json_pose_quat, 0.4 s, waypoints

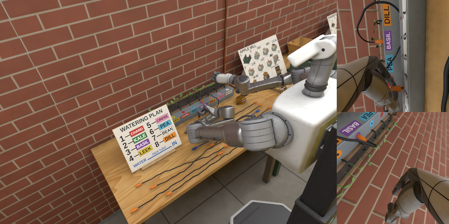R 777 -234 260, 90 -43 -10, 44 89 9, 11, tips 17 31 122, 18 71 123, 7 47 80, -11 44 71. L 680 24 57, 42 72 -55, -90 41 -15, 5, tips 16 -31 121, 20 -55 123, 7 -48 68, -11 -47 60. Base. Camera -227 740 1003, 70 -38 -60, -55 -83 -12
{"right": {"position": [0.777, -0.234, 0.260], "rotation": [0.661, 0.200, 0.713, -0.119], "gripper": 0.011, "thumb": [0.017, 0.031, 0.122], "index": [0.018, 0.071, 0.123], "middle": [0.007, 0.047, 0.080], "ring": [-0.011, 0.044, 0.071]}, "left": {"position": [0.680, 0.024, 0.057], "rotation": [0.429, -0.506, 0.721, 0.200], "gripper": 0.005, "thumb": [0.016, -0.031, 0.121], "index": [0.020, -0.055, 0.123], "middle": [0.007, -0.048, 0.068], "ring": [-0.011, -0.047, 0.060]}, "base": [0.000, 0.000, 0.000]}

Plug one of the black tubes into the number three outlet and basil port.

{"right": {"rotation": [0.662, 0.201, 0.713, -0.119], "gripper": 0.012, "thumb": [0.016, 0.031, 0.122], "index": [0.018, 0.070, 0.123]}, "left": {"position": [0.679, 0.024, 0.044], "rotation": [0.429, -0.506, 0.722, 0.199], "gripper": 0.000, "thumb": [0.018, -0.053, 0.114], "index": [0.025, -0.035, 0.109], "ring": [-0.011, -0.046, 0.060]}}
